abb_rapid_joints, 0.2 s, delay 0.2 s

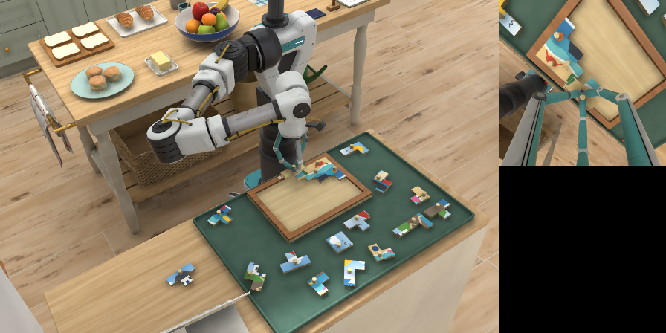R joints 93 61 -74 130 -84 101 -36, 370 -190 76, 0 0 -100, 26 -97 0, 6, tips 0 -10 199, 8 5 199, -9 5 199. Torso joints 249. Base. Camera 1322 -860 1193, -64 35 -69, 53 84 -7
MoveAbsJ [93.2,61.0,-73.8,129.6,-84.0,100.8,-35.9], vmax, fine, tool0;
g_MoveTo 6.4;
Set_thumb [0.0,-9.6,198.7];
Set_index [8.0,4.7,198.9];
Set_middle [-8.5,5.1,198.9];
Set_torso [248.9];
Set_base [0.0,0.0,0.0];

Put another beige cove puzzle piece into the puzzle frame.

MoveAbsJ [90.3,64.1,-74.8,130.9,-86.9,99.1,-37.9], vmax, fine, tool0;
g_MoveTo 0.0;
Set_thumb [0.0,3.6,193.8];
Set_index [-8.4,-5.2,191.3];
Set_middle [8.0,-4.9,191.3];
Set_base [-0.1,0.1,0.0];
